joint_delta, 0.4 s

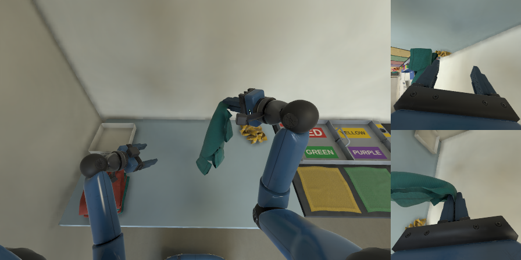R joints 3 23 139 38 -101 77, 547 -108 577, 70 57 -43, 33 28 90, 7. L joints 18 -3 124 42 -89 -62, 505 194 335, 58 -52 -63, 76 61 20, 72. Torso joints 822. Base. Head 0 50. Camera 108 0 963, 64 0 -77, 0 -100 0

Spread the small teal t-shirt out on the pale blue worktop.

R457526503472492529499 L574522444586476363503 B500500500 E500500
